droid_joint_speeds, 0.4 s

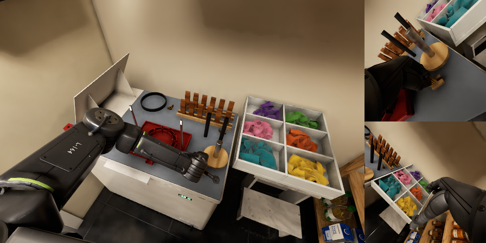R joints 33 113 -30 126 91 -50 30, 413 -402 417, 0 0 -100, 100 0 0, 81, tips 13 -10 103, 18 89 104, 3 90 105, -11 90 102, -24 88 86. L joints 68 16 -118 95 20 -62 103, 459 -12 61, 0 0 -100, -98 18 0, 1, tips 12 -33 104, 20 -46 106, 5 -47 105, -8 -33 50, -18 -34 45. Torso joints 909. Base. Head 11 49. Camera 130 11 726, 65 12 -75, 18 -98 0

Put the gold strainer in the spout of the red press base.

[0.00, 0.00, 0.00, 0.00, 0.00, 0.00, 0.00, 0.00, 0.000, 0.000, 0.000, 0.000, 0.000, 0.000, 0.000, 0.000, 0.000, 0.000, 0.000, 0.000, 0.000, 0.000, 0.000, 0.20, 0.58, -0.12, 0.47, -0.10, 0.10, -0.05, 1.00, 0.000, 0.000, 0.000, 0.000, 0.000, 0.000, 0.000, 0.000, 0.000, 0.000, -0.002, -0.003, -0.001, -0.002, -0.003, -0.001, 0.000, 0.000, 0.000, 0.00, 0.00]
